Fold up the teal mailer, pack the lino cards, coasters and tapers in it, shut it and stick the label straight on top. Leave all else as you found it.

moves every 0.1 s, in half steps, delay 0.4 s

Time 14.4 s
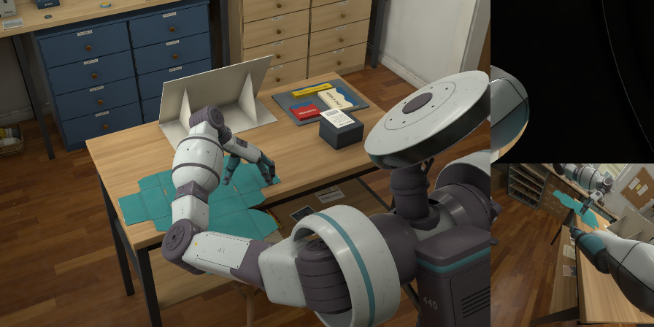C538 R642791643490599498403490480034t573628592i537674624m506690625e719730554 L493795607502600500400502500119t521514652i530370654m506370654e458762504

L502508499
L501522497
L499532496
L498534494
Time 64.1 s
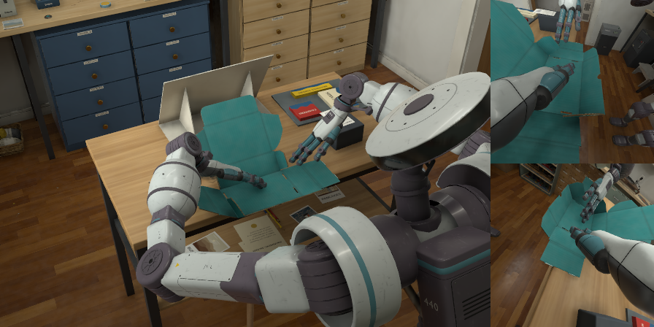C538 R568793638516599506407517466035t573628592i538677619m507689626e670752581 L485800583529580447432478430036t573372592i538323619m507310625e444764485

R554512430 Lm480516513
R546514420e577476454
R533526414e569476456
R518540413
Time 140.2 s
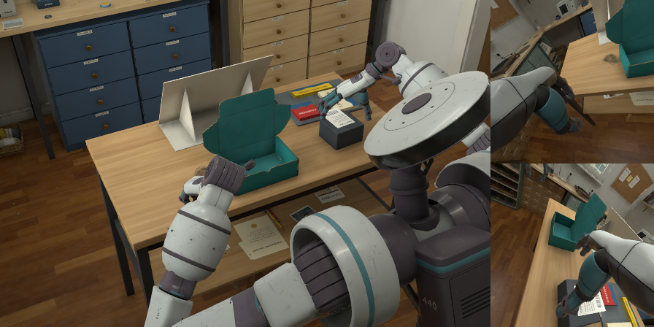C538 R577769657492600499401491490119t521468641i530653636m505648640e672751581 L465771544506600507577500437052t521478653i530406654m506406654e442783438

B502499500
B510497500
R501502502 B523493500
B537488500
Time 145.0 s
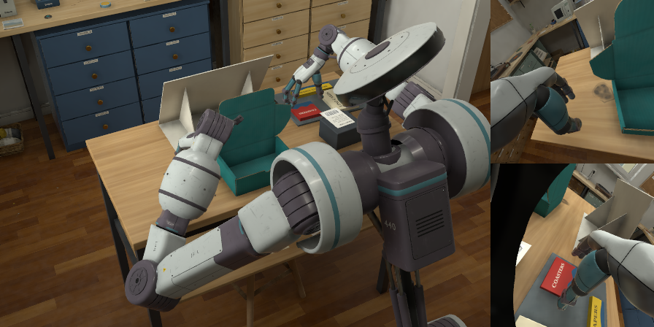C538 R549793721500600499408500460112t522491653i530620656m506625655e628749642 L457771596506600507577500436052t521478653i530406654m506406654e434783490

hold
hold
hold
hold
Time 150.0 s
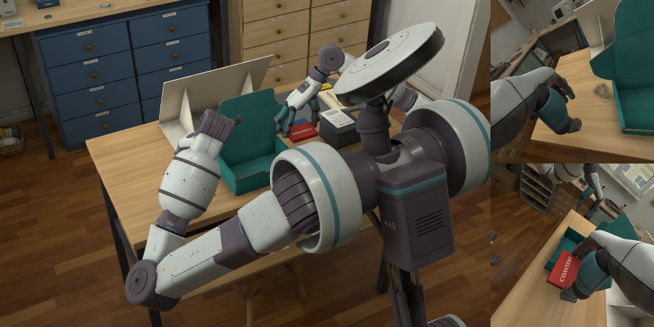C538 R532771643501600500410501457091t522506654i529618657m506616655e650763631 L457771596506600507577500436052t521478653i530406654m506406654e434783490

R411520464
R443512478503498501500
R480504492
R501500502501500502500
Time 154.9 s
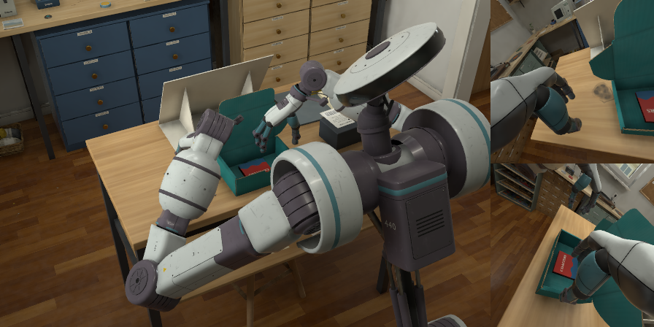C538 R525777637500600501403500478086t521506654i529616655m506609655e650768628 L457771596506600507577500436052t521478653i530406654m506406654e434783490

R596494543500530500500i501497500m500499500
R586496550500530500500t500503500i501497500
R568498561499528498500t500501500i500499500m500499500
R542504576499528498500t500505500i500496500m500497500
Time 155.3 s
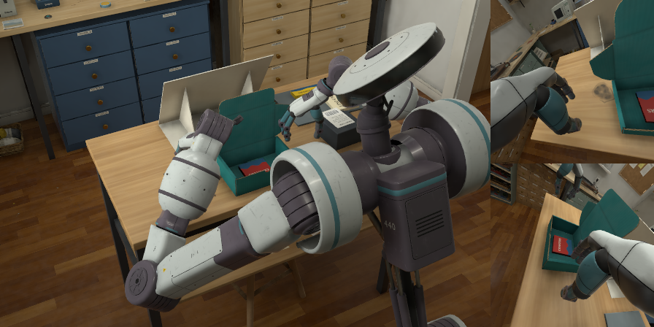C538 R545776647500600500400500499073t521511654i529606655m506603655e672763622 L457771596506600507577500436052t521478653i530406654m506406654e434783490

R516508594501530497500t500501500i500499500m500500499
R498510603502530499500t500503500i500498500m500499500
R495510606502530499500t500499500i500500499m500502500
R497512605502530499500
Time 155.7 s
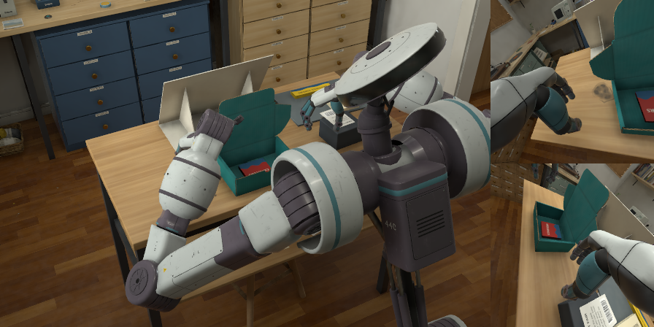C538 R560775660500600500402500521069t521513654i530603655m506601655e684758617 L457771595506600507577500436052t521478653i530406654m506406654e434783490

R494510604502528499500i500501500
R494510604502528499500
R495510606502530499500
R495512606502530499500
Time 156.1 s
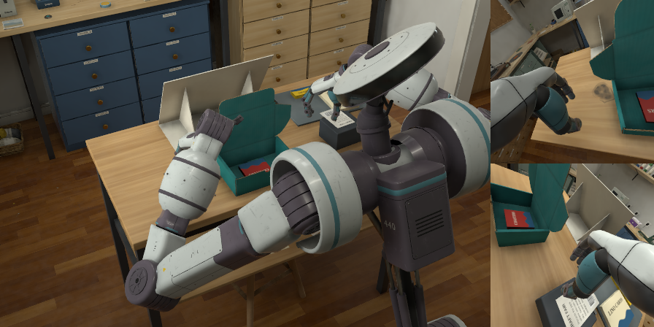C538 R559778682500600499409501542067t521515654i530602654m506602655e677759621 L457771596506600507577500436052t521478653i530406654m506406654e434783490

R495510606504530501500e452494525
R494510604504530501500
R494508604504530499500
R494512604504530499500
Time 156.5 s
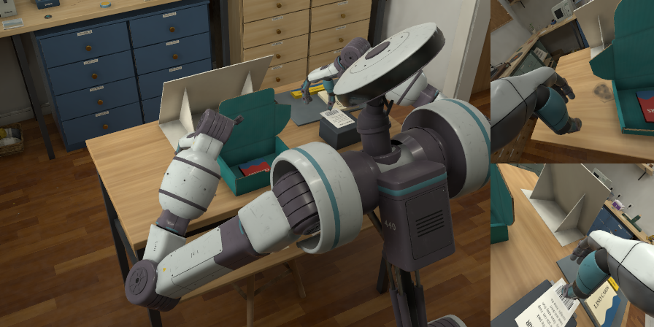C538 R559780704500600498420501561068t521514654i530603655m506602654e667760626 L457771596506600507577500436052t521478653i530406654m506406654e434783490

R493510606504530499500
R493510606504528499500
R493510606504528499500
R495514599504528499500
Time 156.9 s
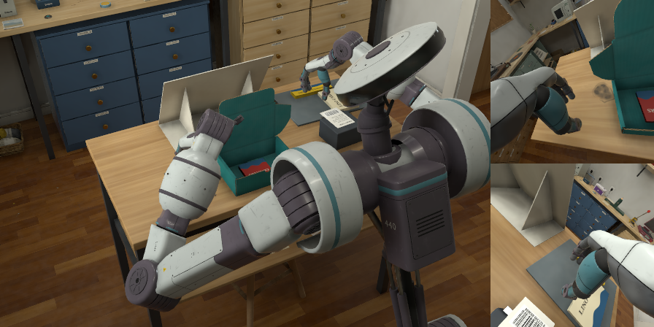C538 R558782727500600499436501577068t521514654i530603655m506602654e654758632 L457771596506600507577500436052t521478653i530406654m506406654e434782490

R493522589504526499500
R494522566504520499500
R496512531
hold
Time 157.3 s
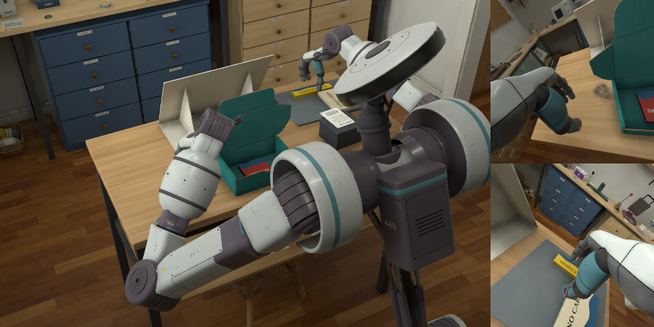C538 R557785749500600498453502588068t521514654i530603655m506602654e638754638 L457771596506600507577500436052t521478653i530406654m506406654e434782490

hold
hold
hold
R496502501
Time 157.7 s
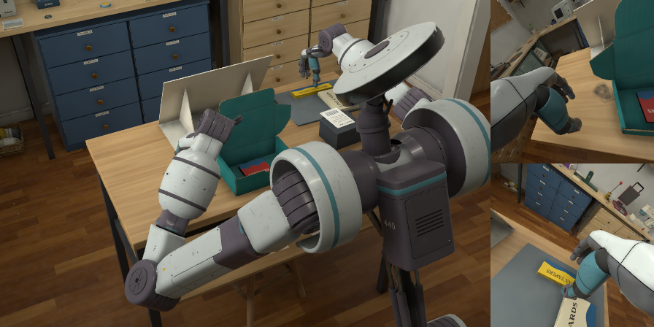C538 R556788757501600499461501592068t521514654i530603655m506602654e630751641 L457771596506600507577500436052t521478653i530406654m506406654e434782490

R494500502
hold
hold
hold
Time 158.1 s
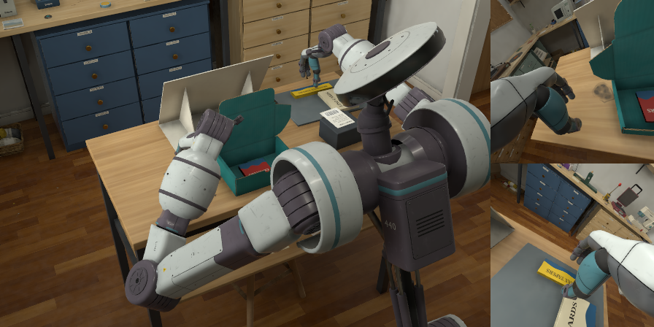C538 R556788757501600500461501592068t521514654i530603655m506602654e630751640 L457771596506600507577500436052t521478653i530406654m506406654e434782490

R500526500
R500550500e504516494
R500562500e502520493
R501552502e499518492
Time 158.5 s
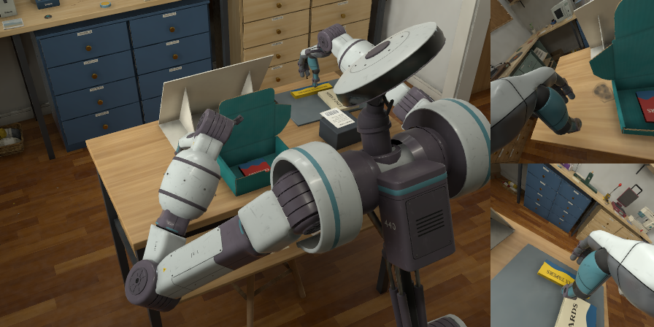C538 R556787757501600500461501592068t521514654i530603655m506602654e630751641 L457771596506600507577500436052t521478653i530406654m506406654e434782490

R500532500
hold
hold
hold
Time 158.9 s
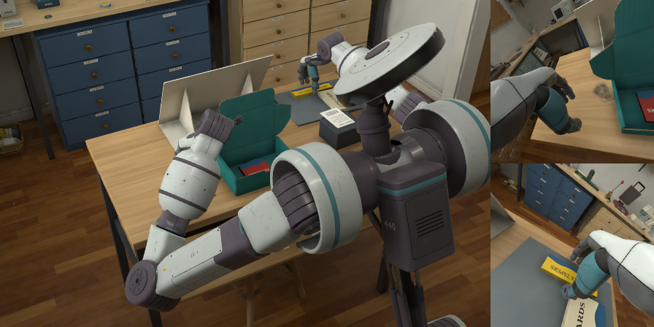C538 R556798757501600500461501592068t521514654i530603655m506602654e630755639 L457771596506600507577500436052t521478653i530406654m506406654e434783490

R500502500
hold
hold
R502500499
hold
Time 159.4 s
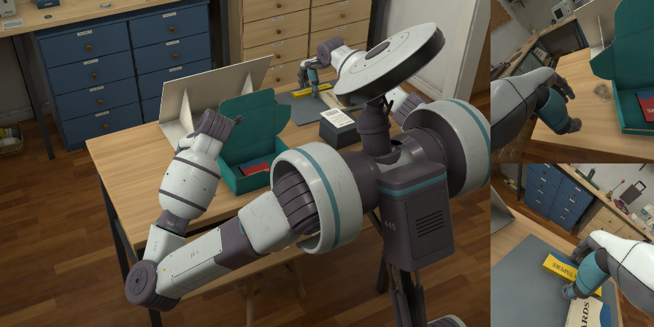C538 R556800757501600500461501592068t521514654i530603655m506602654e630755639 L457771596506600507577500436052t521478653i530406654m506406654e434783490

hold
hold
Rt500503500i500497500m500496500
Rt500504500i500495500m500495500
Rt500505500m500495500
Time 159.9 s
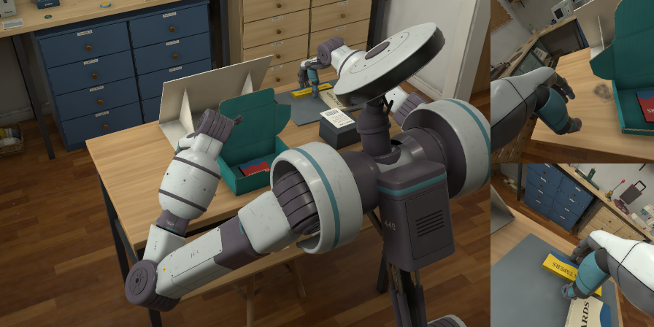C538 R556800757501600500461501592068t521514654i530603655m506602654e630756639 L457771596506600507577500436052t521478653i530406654m506406654e434783490

Rt500504500i500495500m500495500
Rt500504500i500495500m500495500
Rt500504500i500495500m500495500
Rt500504500i500495500m500495500
Rt500504500i500494500m500495500
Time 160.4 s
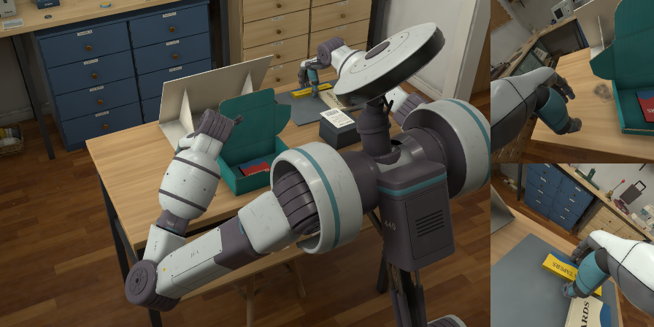C538 R556800757501600500461501592058t522519654i530598655m506597655e630756639 L457771596506600507577500436052t521478653i530406654m506406654e434783490

Rt500504500i500494500m500495500
Rt500505500i500494500m500495500
Rt500505500i500494500m500495500
Rt500504499i500497499m500499499
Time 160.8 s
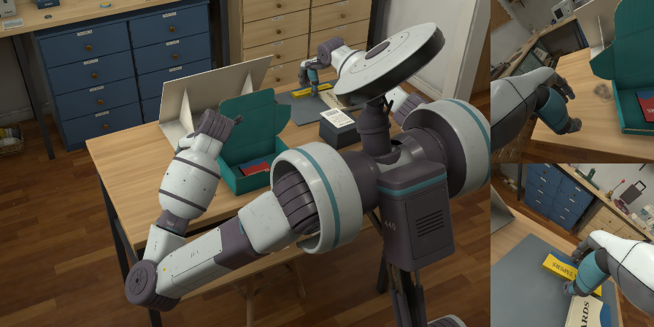C538 R556800757501600500461501592047t522523654i530591655m506591655e630756639 L457771596506600507577500436052t521478653i530406654m506406654e434783490

Rt500511498i500494499m500498499
Rt501518496i500490497m500496498
Rt501519496i500489497m500494498
Rt501519496i500487497m500492498
hold
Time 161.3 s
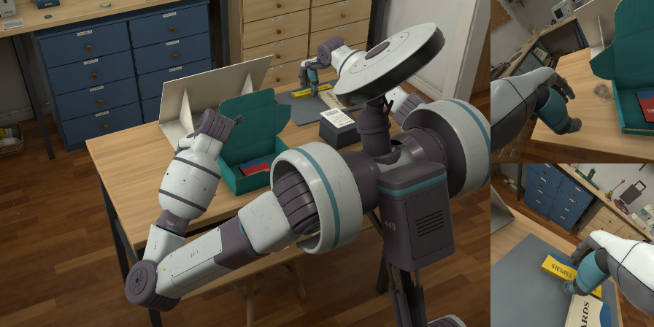C538 R556800757501600500461501592041t522525654i530587655m506588654e630756639 L457771596506600507577500436052t521478653i530406654m506406654e434783490

hold
Rt502519496m500493498
hold
R502498499
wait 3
R498454501
R498414494
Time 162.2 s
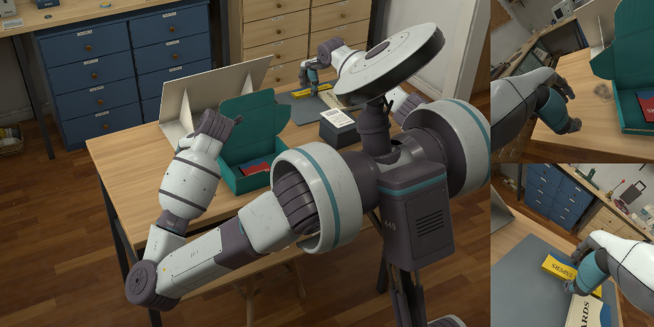C538 R556800757501600500461501592040t522526653i530586655m506587654e630756639 L457771596506600507577500436052t521478653i530406654m506406654e434783490

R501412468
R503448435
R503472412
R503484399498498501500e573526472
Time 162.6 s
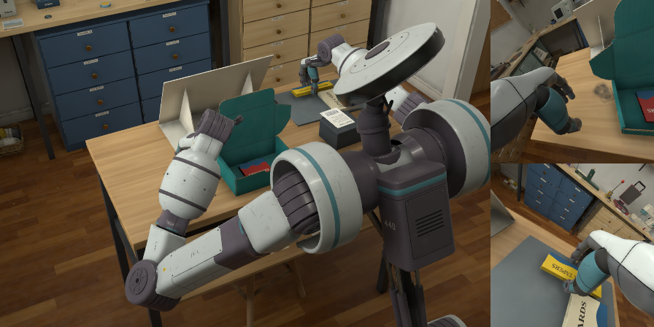C538 R556791757501600500461500592040t522526653i530586655m506587654e631753640 L457771596506600507577500436052t521478653i530406654m506406654e434783490

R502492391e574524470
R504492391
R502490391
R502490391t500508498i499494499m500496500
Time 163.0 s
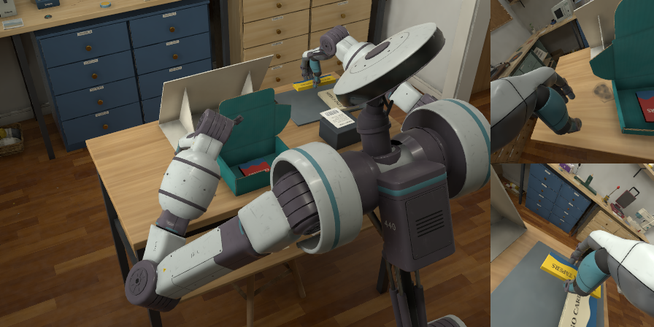C538 R557783740501600501461499592040t522526653i530586655m506587654e644757636 L457771596506600507577500436052t521478653i530406654m506406654e434783490

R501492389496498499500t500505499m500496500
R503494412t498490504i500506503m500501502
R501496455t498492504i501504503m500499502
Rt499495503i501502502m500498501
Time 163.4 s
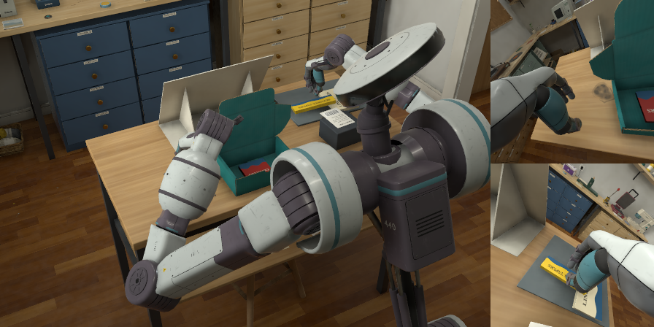C538 R558781717500600502461499592011t523545649i530573652m506580653e658762629 L457771596506600507577500436052t521478653i530406654m506406654e434783490

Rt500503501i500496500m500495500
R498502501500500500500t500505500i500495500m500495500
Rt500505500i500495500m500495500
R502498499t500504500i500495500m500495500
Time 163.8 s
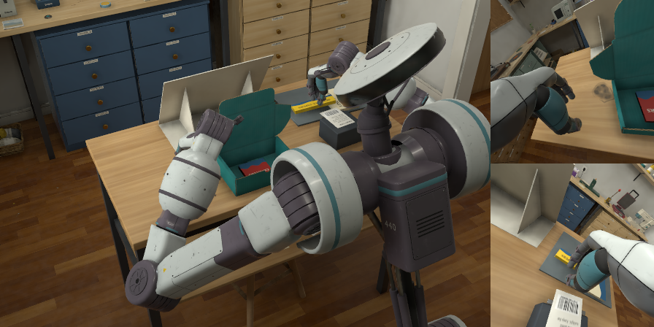C538 R558779706501600501460500592018t521539653i530576655m506578655e663763626 L457771596506600507577500436052t521478653i530406654m506406654e434783490

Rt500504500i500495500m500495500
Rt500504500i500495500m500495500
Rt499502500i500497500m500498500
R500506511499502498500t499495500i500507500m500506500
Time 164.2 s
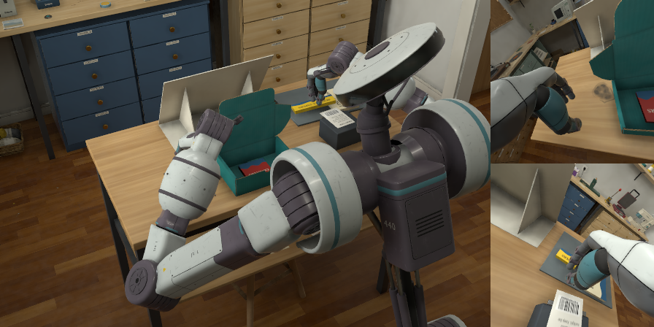C538 R558780706501600501460500592006t522544653i530570655m506571654e663763626 L457771596506600507577500436052t521478653i530406654m506406654e434783490

R499510528501504497500t500491500i500511500m500510500
R498514541502506495500t500488500i500514500m500512500
R497516546502508495500t500488500i500512500m500512500
R496516544501508496500t500488500i500512500m500512500
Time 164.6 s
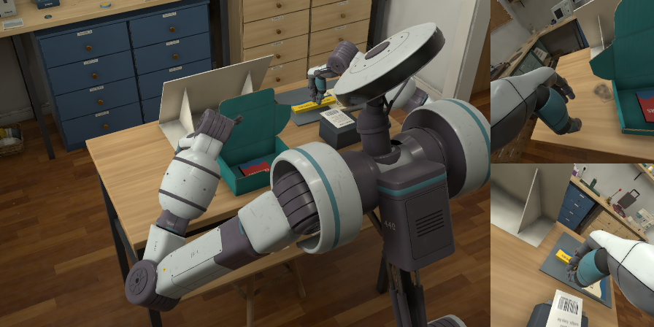C538 R558780707501600500461500592001t521547653i530567655m506569654e662763627 L457771596506600507577500436052t521478653i530406654m506406654e434783490

R498516543502506495500t500488500i500511500m500511500
R498516543502506495500t500489500i500511500m500511500
R500516542502506495500t500488500i500511500m500511500
R498514543503506497500t500489500i500511500m500511500
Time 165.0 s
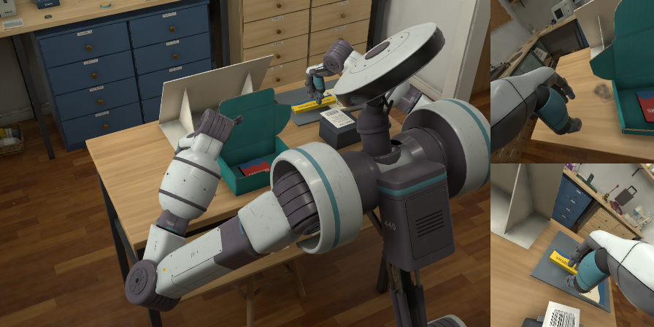C538 R558783716504600501465501594031t521532653i530584655m506584654e656763629 L457771596506600507577500436052t521478653i530406654m506406654e434783490

R499516545505508496500t500491500i500509500m500509500
R499514532503506497500m500505500
hold
R501498502
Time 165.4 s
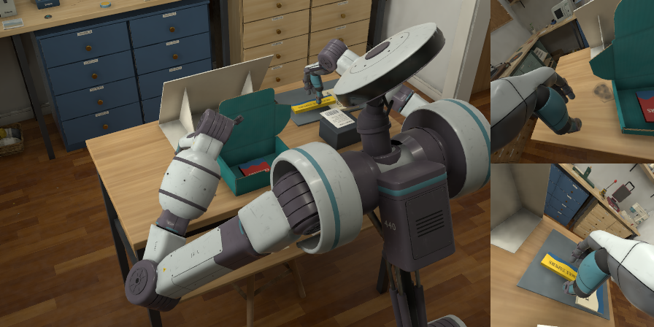C538 R557786725508600501469501595059t521518653i530598655m506598654e650762632 L457771596506600507577500436052t521478653i530406654m506406654e434783490

hold
R500500500
R500514500
R500536500
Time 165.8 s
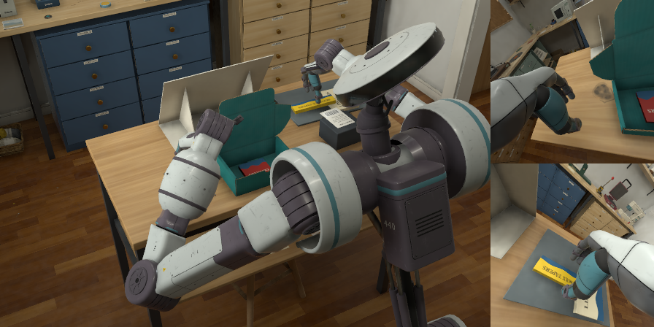C538 R557788729509600502472500596069t521513653i530603655m506603654e647762633 L457771596506600507577500436052t521478653i530406654m506406654e434783490

R500550500e504514492
R500554500e503514490
R500540500
R500518500
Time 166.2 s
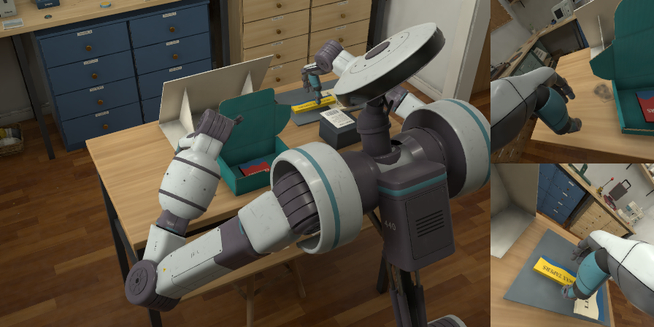C538 R557791729509600502472500596070t521513653i530603655m506603654e647764632 L457771596506600507577500436052t521478653i530406654m506406654e434783490

hold
hold
Rt500502500
Rt500505500i500496500m500496500
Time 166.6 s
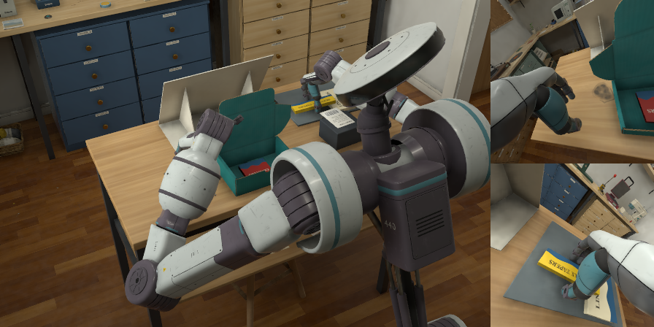C538 R557799729509600502472500596070t521513653i530603655m506603654e648766630 L457771596506600507577500436052t521478653i530406654m506406654e434783490

Rt500506500i500495500m500495500
Rt500505500m500495500
Rt500504500i500495500m500495500
Rt500503500i500495500m500495500
Rt500503500i500495500m500495500
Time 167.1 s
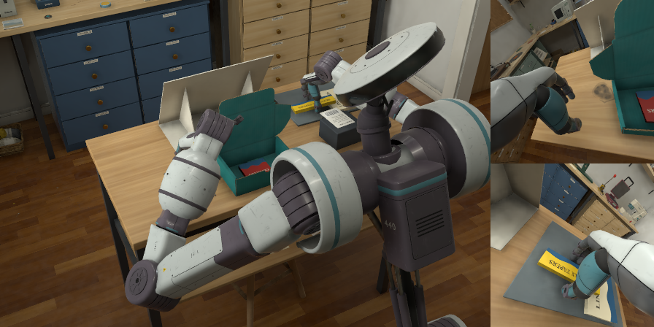C538 R557799729509600503472500596063t521517653i530600655m506600654e648766630 L457771596506600507577500436052t521478653i530406654m506406654e434783490

Rt500503500i500495500m500495500
Rt500504500i500494500m500495500
Rt500504500i500495500m500495500
Rt500504500i500494500m500495500
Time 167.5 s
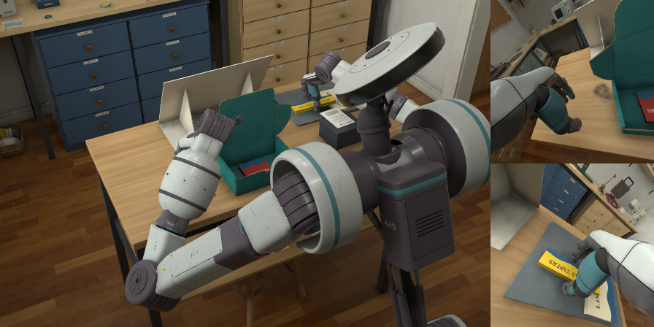C538 R557799729509600503472500596053t521521653i530594655m506594654e648766630 L457771596506600507577500436052t521478653i530406654m506406654e434783490

Rt500504500i500494500m500495500
Rt500501500i500499500m500499500
Rt501510498i500494498m500498499
Rt501520496i499489497m500495498
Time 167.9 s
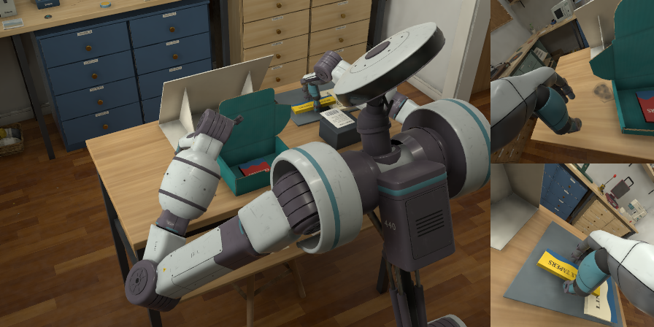C538 R557799729509600503472500596043t521525653i530588655m506588655e648766630 L457771596506600507577500436052t521478653i530406654m506406654e434783490

Rt502524494i499486496m500493497
hold
Rt502524494i500484496m501491497
Rt502523495m501491498
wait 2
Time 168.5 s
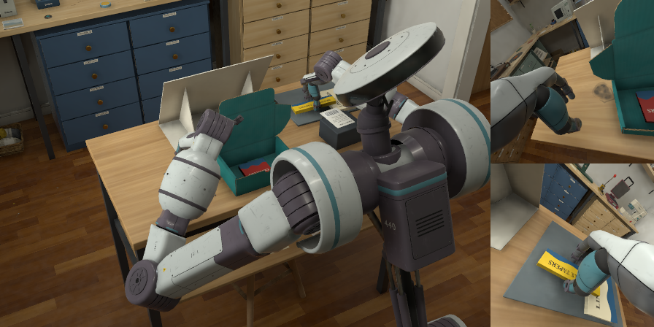C538 R557799729509600503472500596040t521527653i529587654m505587654e648766630 L457771596506600507577500436052t521478653i530406654m506406654e434783490

R500492500
R500454500
R499414496
R500406477
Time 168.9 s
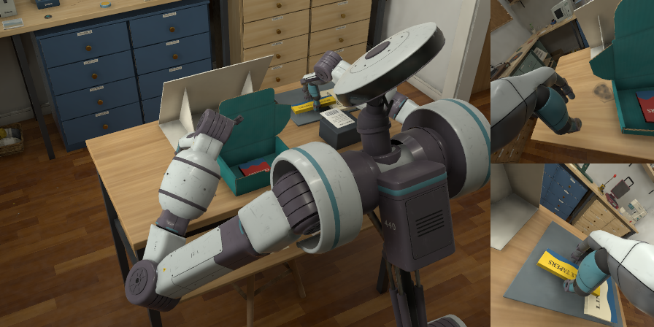C538 R557799729509600503472500596039t521527653i530586654m506587654e648766630 L457771596506600507577500436052t521478653i530406654m506406654e434783490

R502430451500498500500
R502460421498496501500e539498490
R503480399e548508481
R503492389496496501500e550514474
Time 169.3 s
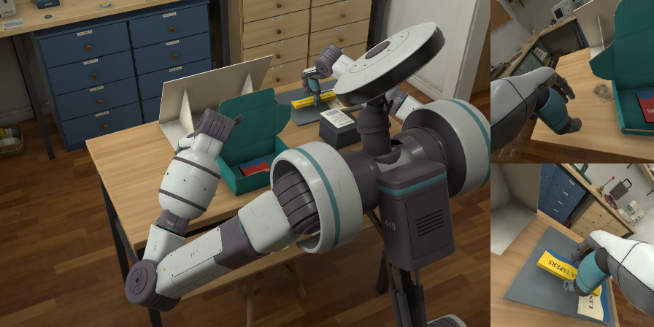C538 R557787729509600503472500596039t522527653i530586654m506587654e648762632 L457771596506600507577500436052t521478653i530406654m506406654e434783490

R501492387497496503500e546514473
R503492387496496501500e542512475
R502494385496496501500e538510476
R500492386496496501500
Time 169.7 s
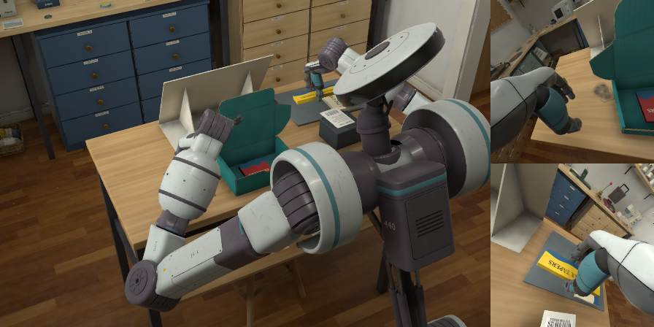C538 R558780711508600503470499595039t522527653i530586654m506587654e658763629 L457771596506600507577500436052t521478653i530406654m506406654e434783490

R503492387496496501500
R503492387496496501500
R501492387496496501500
R492494393496496501500
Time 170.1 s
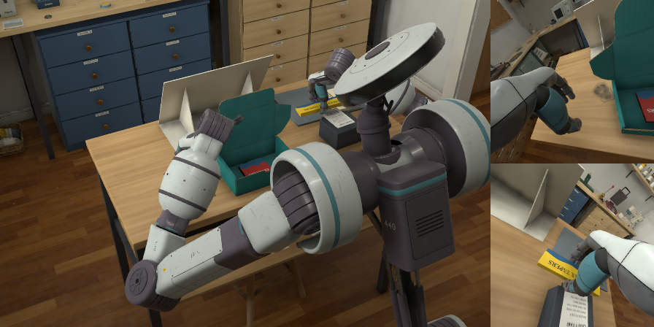C538 R558777687506600503467499594039t522527653i530586654m506587654e667765623 L457771596506600507577500436052t521478653i530406654m506406654e434783490

R476498402496496501500e485514499
R443502423496496501500
R412504444496496501500
R396506452496496501500
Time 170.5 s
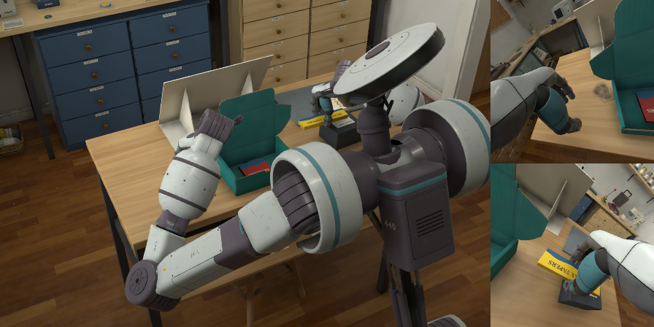C538 R559775663504600503464498593039t522527653i530586654m506587654e671768619 L457771596506600507577500436052t521478653i530406654m506406654e434783490

R394508452496496499500
R396506452498496501500e391522517
R398504451499496503500e396516511
R400504450499496503500e398516506
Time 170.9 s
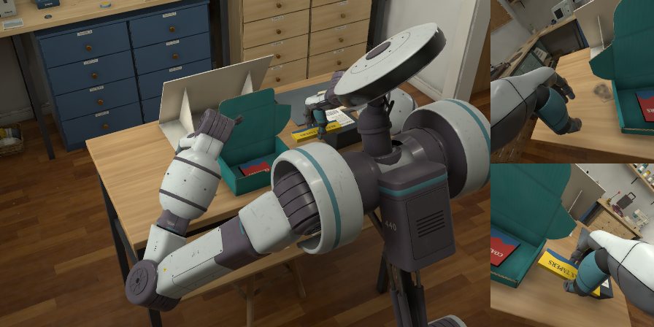C538 R546776648502600502462499592039t522527653i530586654m506587654e655775622 L457771596506600507577500436052t521478653i530406654m506406654e434783490

R399506453499496503500e397516502
R399506453499494503500e399514497
R406504457e407510495
R441502470501498502500
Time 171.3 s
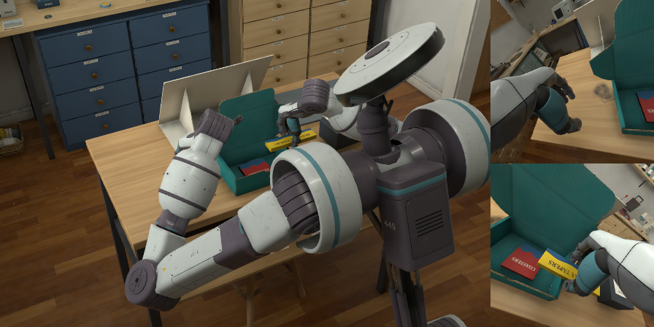C538 R524777637502600500459501591039t522527653i530586654m506587654e631779625 L457771596506600507577500436052t521478653i530406654m506406654e434783490

R479500488
hold
hold
hold
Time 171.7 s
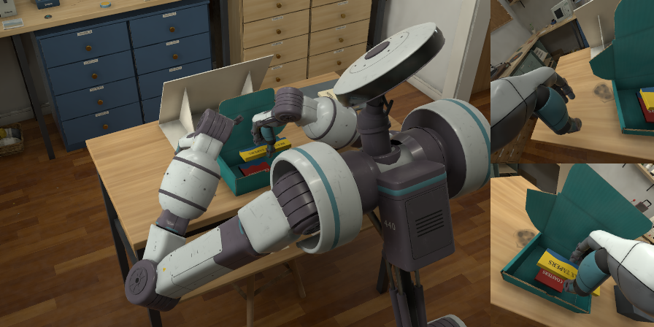C538 R503778628501600500457501590039t522527653i530586654m506587654e612780624 L457771596506600507577500436052t521478653i530406654m506406654e434783490

hold
R498500501
hold
hold
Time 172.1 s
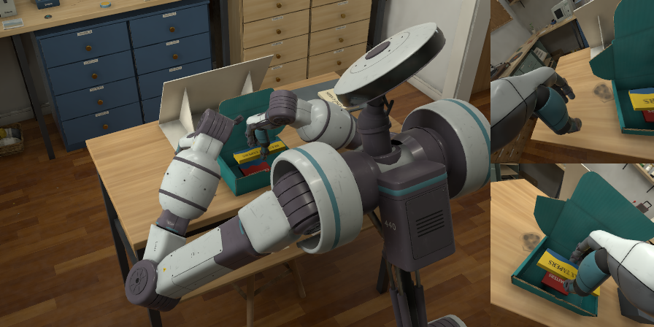C538 R503778627500600500457500590039t522527653i530586654m506587654e612781624 L457771596506600507577500436052t521478653i530406654m506406654e434783490

hold
R494530513
R489562523
R491580518
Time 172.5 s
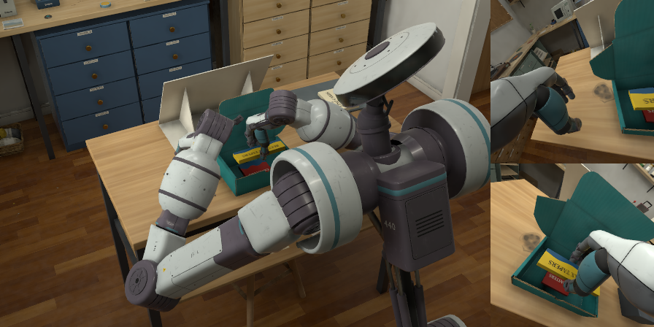C538 R502778627500600500457500590039t522527653i530586654m506587654e612781624 L457771596506600507577500436052t521478653i530406654m506406654e434783490

R498578507e531524480
R500560500e527518486
R501538497
R499516498
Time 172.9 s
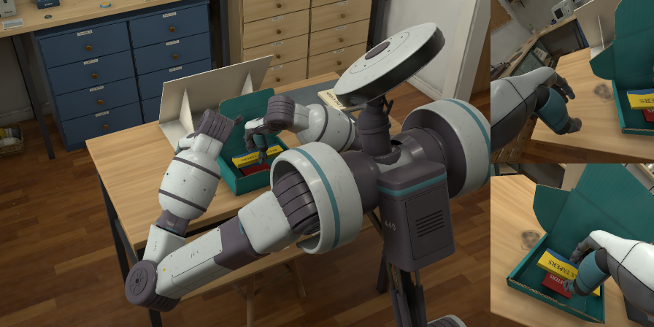C538 R501789630501600500457501590039t522527653i530586654m506587654e615784621 L457771596506600507577500436052t521478653i530406654m506406654e434783490

R500506500
hold
hold
Rt501518497i500488498m500493498
